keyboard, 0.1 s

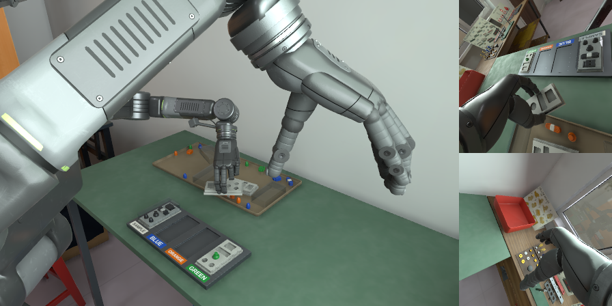R 100 189 332, 0 100 0, 99 0 -14, 96, tips 15 -12 123, 21 106 124, 4 106 125, -13 107 122, -28 104 102. L -39 579 945, 2 100 2, 6 -2 100, 46, tips 15 -17 125, 24 -78 126, 6 -78 126, -10 -43 56, -22 -42 51. Base. Camera 661, -1 45 89, 100 3 0

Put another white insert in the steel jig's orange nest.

L> a4 r1 s10 e7 x15
